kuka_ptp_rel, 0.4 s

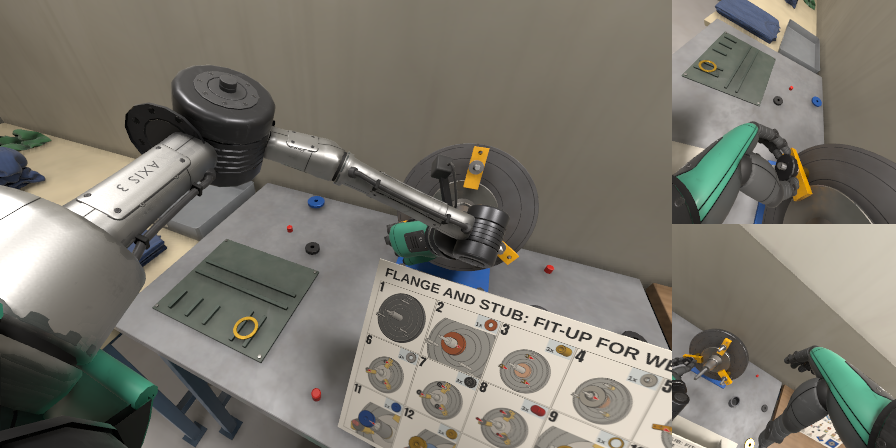R joints 125 36 -72 81 -95 105 -135, 473 -151 594, 0 0 -100, 100 0 0, 96, tips 15 -12 123, 21 106 124, 4 106 125, -13 107 122, -28 104 102. L joints 99 16 -116 94 56 -94 -137, 554 89 182, 87 2 -50, 28 -84 46, 34, tips 16 -23 124, 24 -70 125, 6 -72 125, -10 -42 56, -22 -42 51. Torso joints 366. Base. Head 26 39. Camera 88 37 567, 68 33 -65, 43 -90 -1

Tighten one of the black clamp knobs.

R: PTP_REL {A1 -0.36, A2 0.30, A3 -0.07, A4 0.68, A5 -0.01, A6 -0.22, A7 0.35}
L: PTP_REL {A1 -4.41, A2 10.30, A3 10.89, A4 2.42, A5 6.17, A6 11.03, A7 16.91}
L: GRIP(45.2)
L: SET_thumb({thumb_x -0.2, thumb_y 7.8, thumb_z 0.3})
L: SET_index({index_x -0.2, index_y -7.6, index_z 0.4})
L: SET_middle({middle_x 0.4, middle_y -6.8, middle_z 0.2})
L: SET_ring({ring_x 0.2, ring_y -0.4, ring_z 1.2})
L: SET_little({little_x -0.4, little_y 1.0, little_z 1.0})
SET_torso({t1 3.0})
